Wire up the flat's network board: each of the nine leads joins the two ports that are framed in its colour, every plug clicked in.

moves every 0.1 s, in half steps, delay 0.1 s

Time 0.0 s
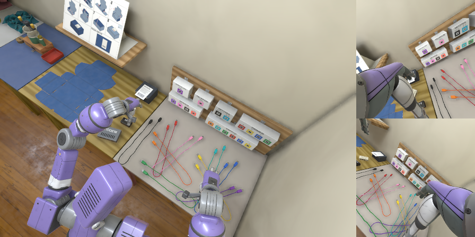C560 R548719298500600500537500593096t515488623i521606624m504606625r487607622e535723224 L467724382500600500463500407096t515512623i521394624m504394625r487393622e402723345

hold
Lm500502500
Li498500500m500519499r500511501
Li496500500m500544486r500542494
Li495500500m502554462r502563467
Lm502540457r503550448
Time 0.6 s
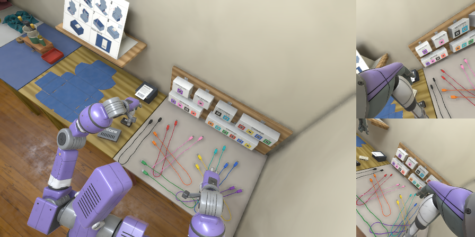C560 R548719298500600500537500593096t515488623i521606624m504606625r487607622e535723224 L467724382500600500463500407080t515512623i517394624m504440609r488439612e402723345

Li498500500m502517469r502522457
Lr501502477
Lm500501494r500500492
Lm500500496r500499496
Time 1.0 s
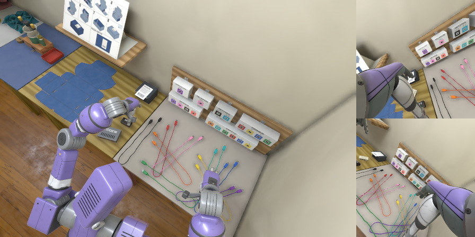C560 R548719298500600500537500593096t515488623i521606624m504606625r487607622e535723224 L467724382500600500463500407072t515512623i515395624m506457577r490460567e402723345

Rm500498500 Lr500500499
Ri498500500m500481499r500489501
Ri496500500m500456485r500458494
Ri495500500m502445462r502437467
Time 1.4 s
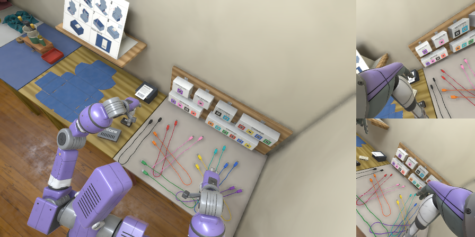C560 R548719298500600500537500593091t515488623i519605624m504583622r487589622e535723224 L467724382500600500463500407072t515512623i515394624m506457575r490460566e402723345

Rm502460457r503451448
Ri498500500m502484470r502479458
Rr501497480
Rm500499494r500499493
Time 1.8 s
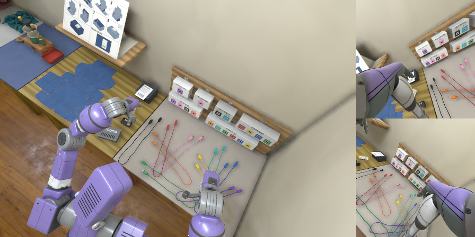C560 R548719298500600500537500593072t515488623i515605624m506544579r490540571e535723224 L467724382500600500463500407072t515512623i515394624m506457575r490460566e402723345

Rm500500495r500500495
R500496500 L500496500
R499486498e498486497 L499486498e508496501
R498472497e495470494 L499470496e513488500
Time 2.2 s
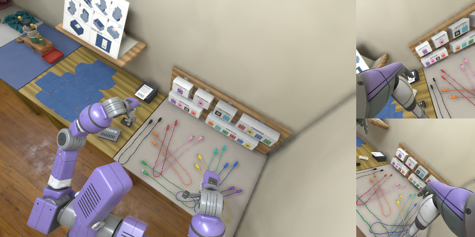C560 R548718298500600500537500593072t515488623i515606624m506544574r490540566e534722224 L467723382500600500463500407072t515512623i515394624m506457575r490460566e402723345

R499460496e494456489 L499458496e516476498
R500452497e492448493 L499452498e517468492
R500444500502500499500e490444497 L500446500e518460487
R498444501e490444497 L500446500e516456485
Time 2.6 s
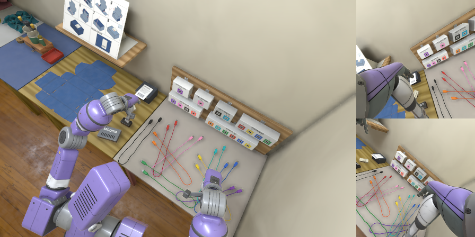C560 R548710298500600500537500593072t515488623i515606624m506544574r490540566e533715223 L467714381500600500463500407072t515512623i515394624m506457575r490460566e405719344

R500448500e490446497 L500446500502500499500e512456486
R500458500e493454498 L501458502e508464491
R501462502e496458498 L501462502e508466491
R501464502e498460497 L500464500e507466492
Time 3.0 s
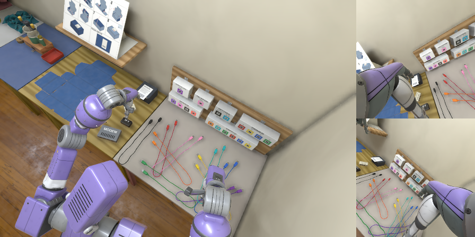C560 R548698298501600501537499593072t515488623i515606624m506544574r490540566e531702222 L467703381501600500463501407072t515512623i515394624m506457575r490460566e408708341

R500462500e496458498 L500460500e508464491
R500458500e496456498 L500458500e509460488
R500458500e494456499 L500458500e509462488
R500462500e496458498 L501462502e508464491
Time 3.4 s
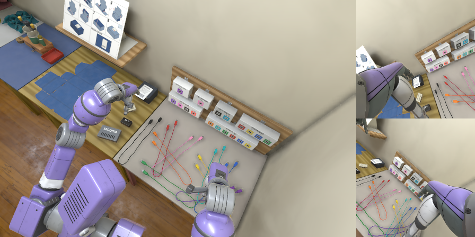C560 R548690298501600501537499593072t515488623i515606624m506544574r490540566e530693222 L467694381501600500463501407072t515512623i515394624m506457575r490460566e410700339

R500462500e497458500 L501462502e508464491
R500460500e497458500 L501462502e508462491
R501460502e497456500 L500460500e508462491
R501462502e497458500 L500464500e510466493
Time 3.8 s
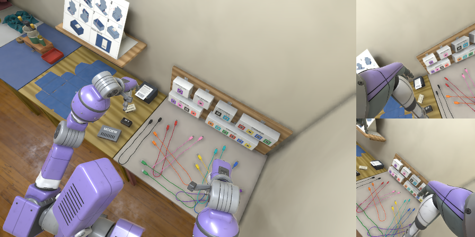C560 R548683298501600501537499593072t515488623i515606624m506544574r490540566e529686222 L467687381501600500463501407072t515512623i515394624m506457575r490460566e411694337

R501468502e499460498 L501468502e509470496
R500478503498500501500e502470496 L501480502500500503500e508482501
R500492503 L501494504e508494501
hold
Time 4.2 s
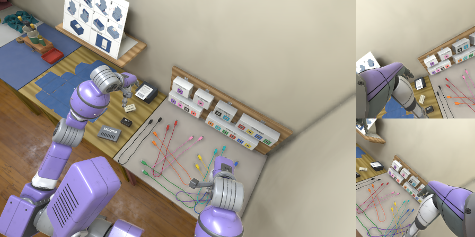C560 R548677298500600500537500593072t515488623i515606624m506544574r490540566e529678221 L467681381500600500463500407072t515512623i515394624m506457575r490460566e413689337

hold
hold
hold
R500498500 L486508515498506494500t500497501i500502501
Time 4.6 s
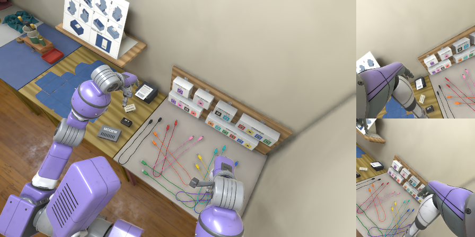C560 R548677298500600500537500593072t515488623i515606624m506544574r490540566e530678221 L467682382500600500463500407072t515512623i515394624m506457575r490460566e414689337

L474520535497512490500t500492502i500508502e454526535
L452540556498518484500t500489501i500512501e419546556
L438556561500520483500t500488500i500511500e397562560
L428570554500522483500t500490500i500507499e393580558
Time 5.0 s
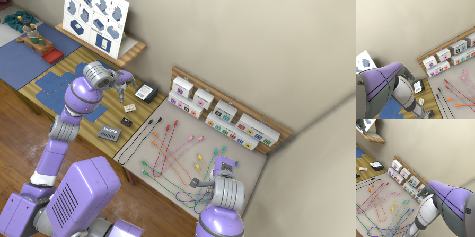C560 R548677299500600500537500593072t515488623i515606624m506544574r490540566e530678221 L459690391509600499453503412053t515500625i515408626m506457575r490460566e399698346

L426574541501520484500t500489500i500508500
L422578526503518488500t500488500i500512500
L421582514506518491500t500489500i500511500
L423582500506518495500t500490500i500510500
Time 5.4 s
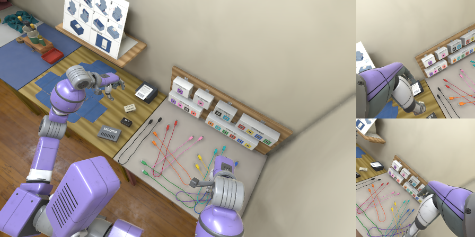C560 R548677299500600500537500593072t515488623i515606624m506544574r490540566e530678221 L446703397517599499443509418036t515488625i515419626m506457575r490460566e384712353

L425582486506516501500t500491500i500511500
L431580472505516504500t500491500i500505500
L433580460505518506500t500498500i500506500
L438578451503518508500t500496500
